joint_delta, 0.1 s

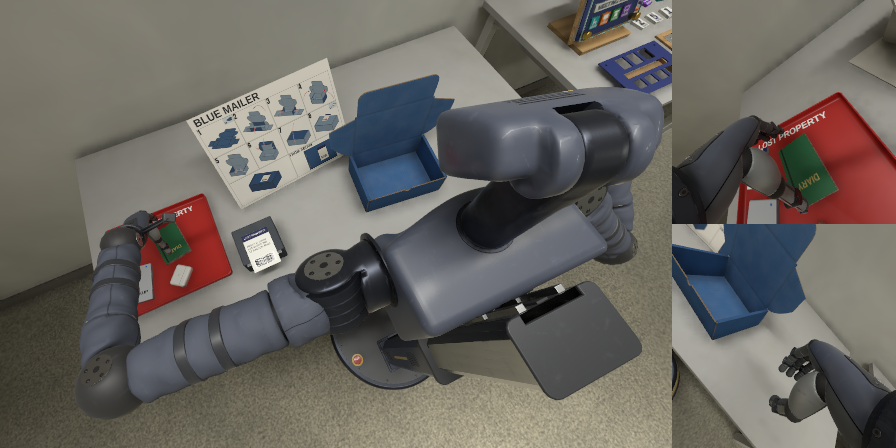R joints -35 37 62 137 80 -92 -18, 279 -420 167, 0 0 -100, 94 34 0, 38, tips 15 20 124, 21 73 125, 4 73 125, -12 74 122, -27 76 109. L joints 52 92 -76 90 82 -30 15, 467 589 77, 0 -1 -100, -98 -18 0, 96, tips 15 12 123, 21 -104 125, 4 -106 125, -13 -107 122, -27 -102 103. Torso joints 676. Base. Camera -13 254 880, 35 -15 -92, -41 -91 -1

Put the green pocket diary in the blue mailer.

R500500501500500500499501t501500500i500500499m500499500l500500500 L498495499490495504505500t500500500i500498499m500500500r500501500l499497498
